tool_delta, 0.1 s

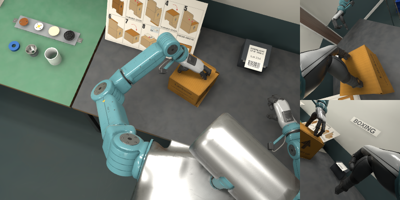R 458 1122 373, -13 77 63, -15 -64 75, 34, tips 15 -17 121, 19 31 88, 5 33 87. L 168 1139 499, 5 100 8, -96 3 26, 92, tips 16 5 124, 21 -103 125, 4 -102 125. Base. Camera 2102, 0 95 32, 100 0 0

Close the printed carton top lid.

R500500500t501500500i500500500m500500500 L500500501500500500499t500498500i500500500m500500500
